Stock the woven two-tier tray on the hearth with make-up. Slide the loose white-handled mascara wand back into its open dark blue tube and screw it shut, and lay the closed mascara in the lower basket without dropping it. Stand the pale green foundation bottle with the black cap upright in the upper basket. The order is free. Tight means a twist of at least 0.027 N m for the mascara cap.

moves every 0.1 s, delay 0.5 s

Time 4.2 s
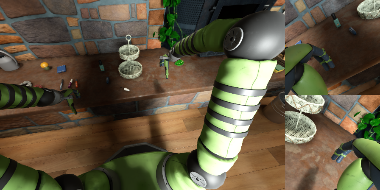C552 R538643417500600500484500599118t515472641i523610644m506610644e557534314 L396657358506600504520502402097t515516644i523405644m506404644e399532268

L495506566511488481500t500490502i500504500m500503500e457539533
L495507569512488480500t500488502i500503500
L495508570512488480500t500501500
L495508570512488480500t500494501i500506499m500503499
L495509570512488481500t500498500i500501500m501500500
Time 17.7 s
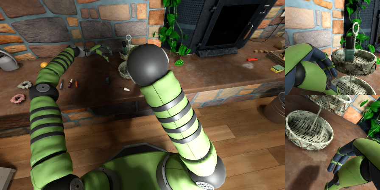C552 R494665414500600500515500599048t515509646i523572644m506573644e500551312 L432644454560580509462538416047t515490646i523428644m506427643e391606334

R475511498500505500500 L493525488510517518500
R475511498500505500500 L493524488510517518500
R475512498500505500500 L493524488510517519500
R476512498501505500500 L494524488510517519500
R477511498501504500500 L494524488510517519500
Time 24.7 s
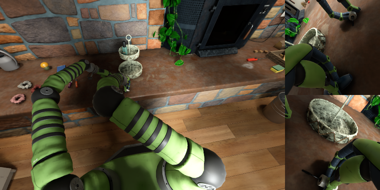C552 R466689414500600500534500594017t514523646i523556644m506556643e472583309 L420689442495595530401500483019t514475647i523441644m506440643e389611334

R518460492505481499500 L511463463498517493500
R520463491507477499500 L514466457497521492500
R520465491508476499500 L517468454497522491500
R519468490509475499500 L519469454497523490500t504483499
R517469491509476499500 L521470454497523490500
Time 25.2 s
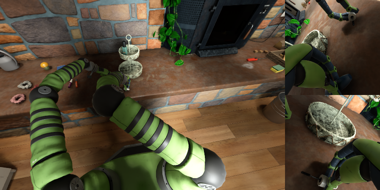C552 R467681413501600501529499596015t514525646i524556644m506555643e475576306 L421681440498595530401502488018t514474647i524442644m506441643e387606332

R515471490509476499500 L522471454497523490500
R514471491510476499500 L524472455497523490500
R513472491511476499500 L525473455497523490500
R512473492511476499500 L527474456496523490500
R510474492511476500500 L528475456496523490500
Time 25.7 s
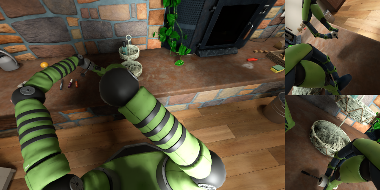C552 R474669411500599511501489599015t514525646i524556644m506555643e489556305 L427670424515596526402512513018t515474646i524441644m506441643e379601325

R509476492512477500500t504517500 L530476456496523490500
R507476492512477500500 L532476457497523490500
R505478492513478499500 L533477458497523490500
R504479493512480499500 L532479461497521490500
R498484490510484499500 L527483469497517492500
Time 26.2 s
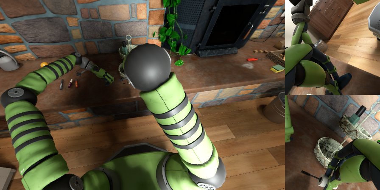C552 R479658408497597524469476592015t514525646i524556644m506555643e507543306 L438660406533593514412525541017t516474646i524441644m506441643e376599322

R492489486507489499500 L519488478498512494500
R490494487504493500500 L511493487
R493497491 Lt502484500i498513495m499504499
hold
hold
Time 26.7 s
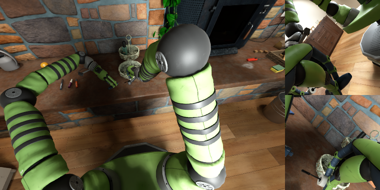C552 R480648406488591539442462572015t515525647i524556644m506555643e522536307 L451650388548587497434539565017t516474646i524441644m506442643e376599323

hold
R502503497496506503500
R504507494493512506500
R504510492491517508500
R504509492492517508500e483503492
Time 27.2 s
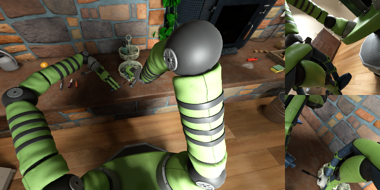C552 R478647403486590541438459567015t515525647i524556644m506555643e523535306 L454648385551586493439541568017t515474647i524441644m506442644e376599323

R502506494494512506500e485503493
R499502495e489502494
R497500495e492501496
R495499495e494501496 Le500505502
R495499495e495500496
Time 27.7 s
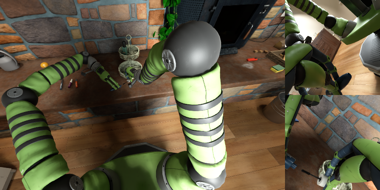C552 R478650401485592536451461578015t515525647i524556644m506555643e520536304 L454648385551586493439541568017t515474647i524441644m506442644e376599323

R495499495e496501496
R494498494e495500495
R492498492e494500494
R489497490
R487498488
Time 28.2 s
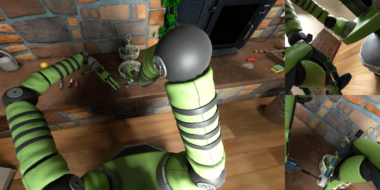C552 R477650399484593534457462582015t515525647i524556644m506555643e517536302 L454648385551586493439541568017t515474647i524441644m506442644e376600323

R487498489
R487498489
hold
hold
Lm500503499
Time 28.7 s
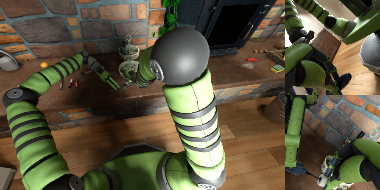C552 R474650397484593535457462582015t515525647i524556644m506555643e514536299 L454648385551586493439541568017t515474647i524441644m506442644e376600323

hold
hold
R498498498
R495498496
R493498495
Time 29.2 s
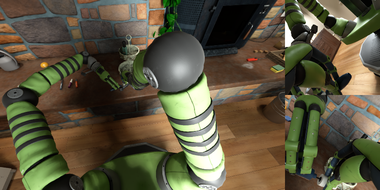C552 R470650394484593534457462582015t515525647i524556644m506555643e512536296 L454648385551586493439541568017t515474647i524441644m506442644e376600323

R493498495
R494498496
R496498497501500501500
R499499496506500504500
R502500495511501508500 Li497514494
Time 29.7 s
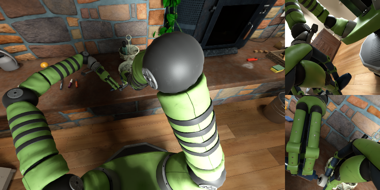C552 R469650393484593534457462582015t515525647i524556644m506555643e511536296 L454648385551586493439541568017t515474647i524441644m506442644e376600323

R503502494515502512500
R504502494515502512500
R502501496507501506500
R500500499497499498500
R497498502489498491500
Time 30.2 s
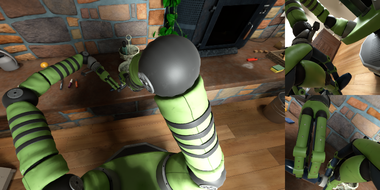C552 R468649392482590538458457580015t515525647i524556644m506555643e509537294 L454648385551586493439541568017t515474647i524441644m506442644e376600323

R496497504484498488500
R496496504483498486500
R496495505482498486500 Lt501483499i497513495m500502500
R497494504482498486500
R498495503484498487500
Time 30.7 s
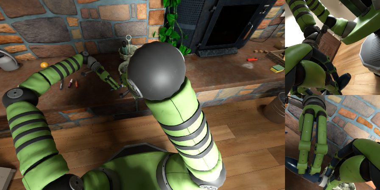C552 R468650392477586545461450577015t515525647i524556644m506555643e506538294 L454648385551586493439541568017t515474647i524442644m506442644e376600323

R500496500493499494500t505517500
R502498497503500502500
R503500494511501509500
R503502494515502513500e480505487
R503502494517502514500
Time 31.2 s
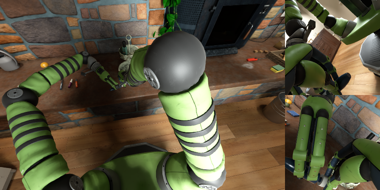C552 R467649393494598521452479585015t514525647i524556644m506555643e514535297 L454648385551586493439541568017t515474647i523442644m506442644e376600323

R503502495518502514500
R503501495518502514500
R503501495516502513500 L502499500
R501499497508501506500
R500498499497500498500
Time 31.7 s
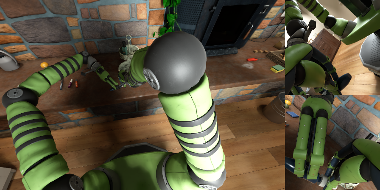C552 R467650392484592535457461581015t515525647i524556644m506555643e510536294 L454648385551586493439541568017t514474646i522442644m506442644e376600323

R498496501489498491500
R497496502484498488500
R497496503483498487500
R497496503483498487500
R497496502488498490500
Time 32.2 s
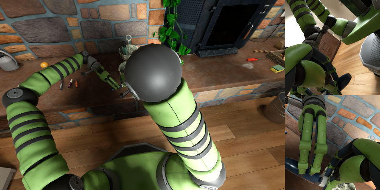C552 R468650392475584548463446576015t515525647i524556644m506555643e504540294 L454648385551586493439541568017t514474646i522442644m506442644e376600323

R498497500494499495500t504517499m500497499
R499498497502500502500
R499499495508501507500
R500500494509501507500
hold
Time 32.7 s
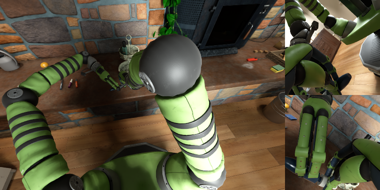C552 R468650392489595528454470584015t515525647i524556644m506555643e512536295 L454648385551586493439541568017t514474646i522442644m506442644e376600323

hold
hold
hold
hold
R502499501
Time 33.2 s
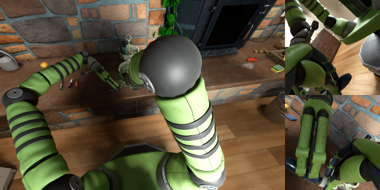C552 R467649392485593534456463582015t515525646i524556644m506555643e509536293 L454648385551586493439541568017t515474646i522442644m506442644e376600323

R506499504
R509499506
R510500507
hold
R505500503
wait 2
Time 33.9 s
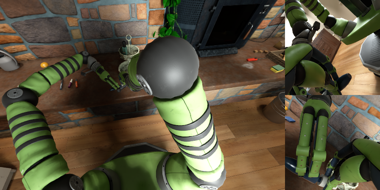C552 R468649392485592535456462581015t516525647i524556644m506555643e510536294 L454648385551586493439541568017t514474646i522442644m506442644e376600323

hold
R500499498500501500500
R500499497500502500500
R498499495
R497499495
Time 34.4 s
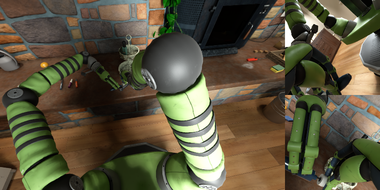C552 R470650394484592535456462581015t516525647i524556644m506555643e511536296 L454648385551586493439541568017t514474646i522442644m506442644e376600323

R497499496
hold
hold
hold
R500500499500500501500
R500501498499501502500i497488496
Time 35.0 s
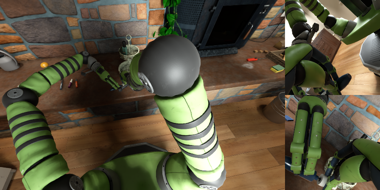C552 R469650393485593535458462582015t516525647i524556645m506555643e510536294 L454648385551586493439541568017t514474646i522442644m506442644e376600323

hold
hold
hold
hold
Lt502492500i500506498m500502499
Lt501500500i500501500m500501500
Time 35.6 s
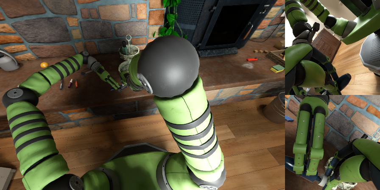C552 R469650392484593534458462583015t516525647i524556645m506555643e510536294 L454648385551586493439541568017t514474646i522442644m506442644e376600323

Lt500501500i500499500m500499500
Rt502516500 Lt500501500i499499500m500498500
Lt500502500i499498500m500497500
Lt500503500i500498499m500497500
Lt500510500i500492500m500492500
Li501494500
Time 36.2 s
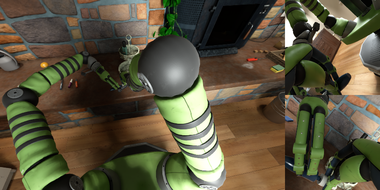C552 R469650392484593534459462583015t516526647i524556645m506555643e510536294 L454648385551586493439541568020t514476646i523440644m506441644e376600323

hold
hold
L500501498t501500500
L499503496m500501499
L498504495
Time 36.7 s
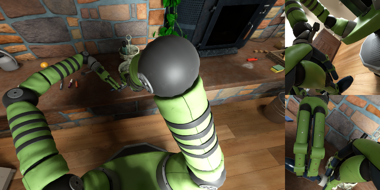C552 R469650392484593534459462583015t516526647i523556645m506555643e510536294 L454648385551586493439541568036t514484647i522433644m506433644e376600323

L499503496
hold
hold
hold
Rt501516499
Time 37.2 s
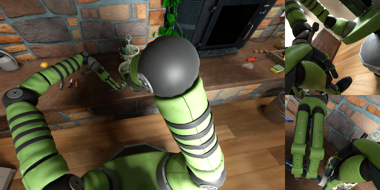C552 R469650392484593534459462583015t516526647i523556645m506555643e510536294 L454649384551586493439541568038t515486646i523433644m506433644e375600323

hold
hold
hold
hold
hold
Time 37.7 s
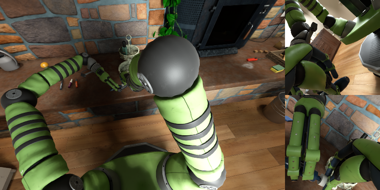C552 R469650392484593534459462583015t516526647i523556645m506555643e510536294 L454650384551586493439541568038t515486646i523433644m506433643e375600322

hold
hold
hold
hold
L501501501497504502500
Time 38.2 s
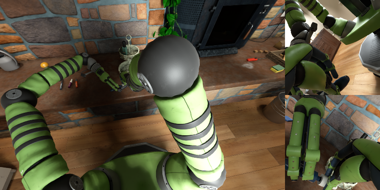C552 R469650392484593534459462583015t515526646i523556645m506555643e510536294 L454650384551586493439541568038t515486646i523433644m506433643e375600322

L501502502493508505500i500501500
L502504504491511506500t500496500i500503499m500501500
L501504504491510507500t500498500i500501500
L501502502494507505500t500496501i500503500m500501500
Lt500501500i500499500
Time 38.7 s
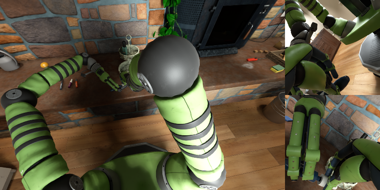C552 R469650392484593534459462583015t515526646i523556645m506555643e510536294 L453650384550586493439541568038t515486646i523433644m506433643e375601323

Li500499500
Lt500499499i500503500m500502500
Lt500496500i500505500m500504500
Lt500495500i500505500m500504500
Lt500495500i500505500m500504500
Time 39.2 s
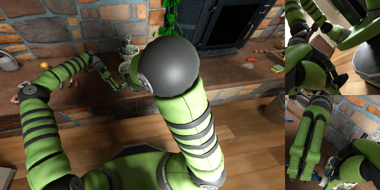C552 R469650392484593534459462583015t515526646i523556645m506555643e510536294 L453651384543588479445544571033t515483647i523435644m506434643e385603330

Lt500495500i500505500m500504500
Lt500497500i500502499m500501500
Lt500491500i499505497m500502498
Lt501484500i498509496m500504498
Lt501483500i498510496m500505498
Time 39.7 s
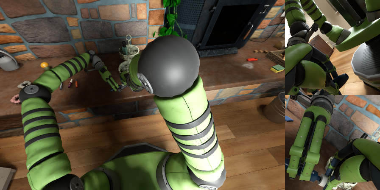C552 R469650392484593534459462583015t515526646i523556645m506555643e510536294 L453651384542588478445544571025t515479647i523440644m506438644e385603330

Lt501483500i498512496m500507498
hold
hold
R500500500498497503500 Lm500508497
R500501501497495504500
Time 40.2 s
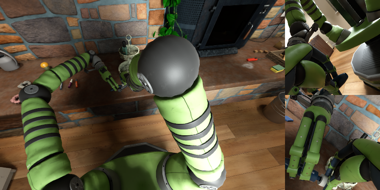C552 R469650392484593534459462583015t515526646i523556645m506555643e510536294 L453651384542588479445544571021t515475647i523440644m506438643e385603330

R501500502497495505500
hold
hold
hold
hold
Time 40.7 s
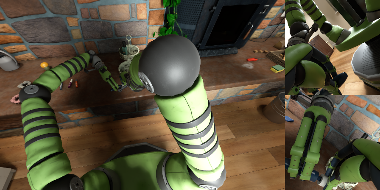C552 R469651392482593533458463583015t515526646i523556645m506555643e512536297 L453651384542588479445544571020t514474647i523440644m506438644e385603330

R501500500500499500500
R501501500500498501500
hold
hold
R500500500t503516500i498487495m499497500
Lt502486499
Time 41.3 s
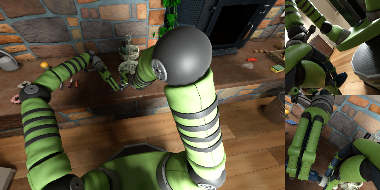C552 R469651393478593531457463582015t515526646i523556645m506555643e516535300 L453651384542588479445544571020t515474647i523440644m506439644e385603330

hold
hold
R501500499
R501501499499500501500
hold
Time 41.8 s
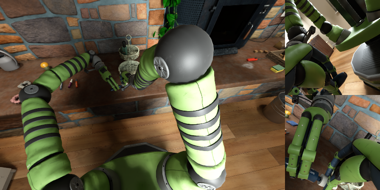C552 R468651393477593530455462581015t515526647i524556645m506555644e517536301 L453651384542588479445544571020t515474647i523440644m506439644e385603330

R500500499500500501500
R499499497502500503500
R499499496504500504500e489503496
R499499497502500502500e492502497
R499498498499500499500e497500498
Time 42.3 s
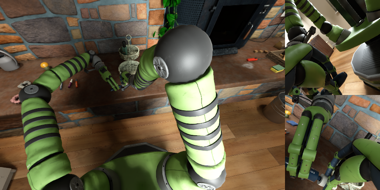C552 R469652393477593530456463582015t515526647i524556645m505555644e518536302 L453651384542588479445544571020t515475647i523440644m506439644e385603330

R499498499497499497500
R499498499
hold
hold
hold
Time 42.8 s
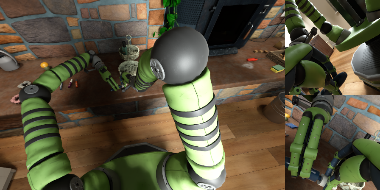C552 R468652392475591532457460581015t515526647i524556645m505555644e516536301 L453651384542588478445544571020t515475647i523440644m506439644e385603330

R501499500
R501499500501500501500
R501499499504501504500
R502500498507502506500
R501499499503501503500
R499498501497499498500
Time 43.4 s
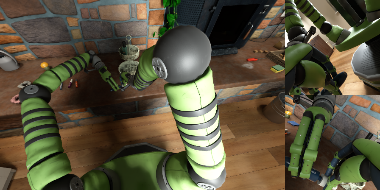C552 R468652392476593529455463581015t515526647i524556645m505555644e517536301 L453651384542588478445544571020t515475647i523440644m506439644e385603330

R498497503491498492500
R497497503489498491500
R499498501495499496500
R501500498502500502500
R503501495509502508500
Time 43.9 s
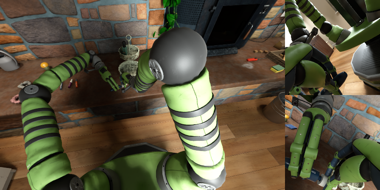C552 R468652392473590534458457580015t515526647i524556645m505555644e515536302 L453651384542588479445544571020t515475647i523440644m506439644e385603330

R503501495511502509500
R502499497506501505500
R500497500498500498500
R499497502492498493500
R498497502490498492500
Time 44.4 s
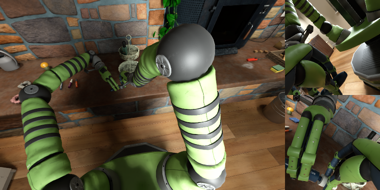C552 R468652393478594527454466582015t515526647i524556645m505555644e517536302 L453651384542588479445544571020t516475647i523440644m506439644e385603330

R499498500495499496500
R500499497501500501500e494502496
R500499497504501504500e489503494
R500499497
hold
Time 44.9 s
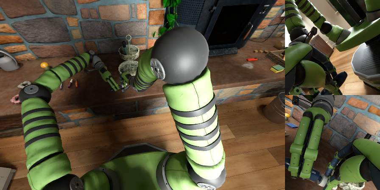C552 R468652392477593529455463582015t515526647i524556645m505555644e518536302 L453651384542588478445544571020t516475647i523440644m506439644e385603330

hold
hold
hold
R500499500
hold
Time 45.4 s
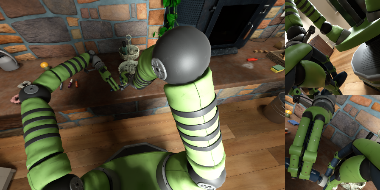C552 R468651392477593529456463582015t515526647i524556645m505555644e516536301 L453651384542588478445544571020t516475647i523440644m506439644e385603330

R500499501
Rt502516499m501497498
Lt500485500i499512496
R500500500
hold
hold
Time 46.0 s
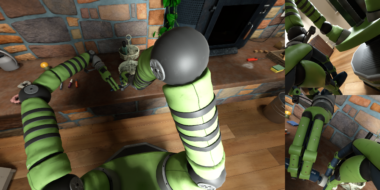C552 R468651393476593529456463582015t515526647i524556645m505555644e516536301 L453651384542588479445544571020t516475647i523440644m506439644e385603330

hold
R500499499
R500498498
R500498497
R500498497
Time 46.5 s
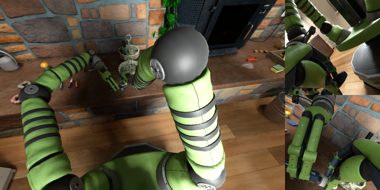C552 R468652393476593529456463582015t514526646i524556645m507556644e516536301 L453651384542588479444544571020t515475647i524440644m506439644e385603330

R500498497
hold
hold
hold
R501499500t504516500i497486494
R502499501
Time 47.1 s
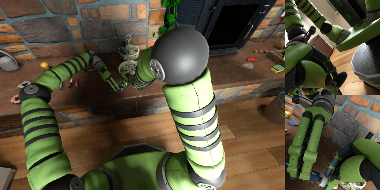C552 R468651392476593529456463582015t514526646i524556645m507556644e516536301 L453651384542588478445544571020t515474647i524440644m506439644e385603330

hold
R502499501
hold
hold
hold
hold
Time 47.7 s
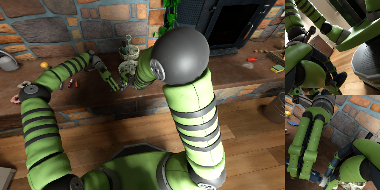C552 R468651393476593529456463582015t515526647i524556645m507555644e516536301 L453651384542588478445544571020t515475647i524440644m506439644e385603330

R500500499
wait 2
R499499498
R499499498501500500500
R500499498503500501500
R500499498504501503500
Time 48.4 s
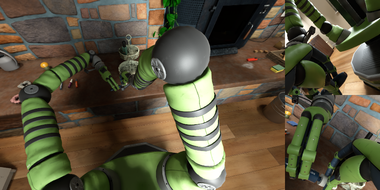C552 R468652393476593529456463582015t515526647i524556645m507555644e516536301 L453651384542588479445544571020t515475647i524440644m506439644e385603330

R500498499502500501500
R500497500498500499500
R499497501495499496500
R499497501494499496500
R500497500497499498500
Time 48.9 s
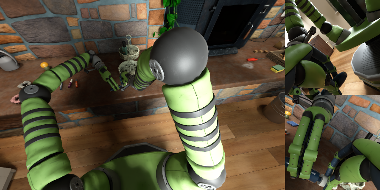C552 R468652392476592531456461581015t515526647i524556645m507555644e515536301 L453651384542588478445544571020t515475647i524440644m506439644e385603330

R501498498501500501500
R501499498
R500500498
R499500498 Lt502485500i498511496
R499500498501500501500
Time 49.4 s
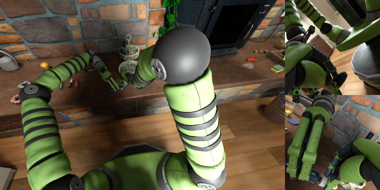C552 R468651393478594527454466582015t515526647i524556645m507555644e517536301 L453651384542588478445544571020t515475647i524440644m506439644e385603330

hold
hold
hold
hold
R502500500
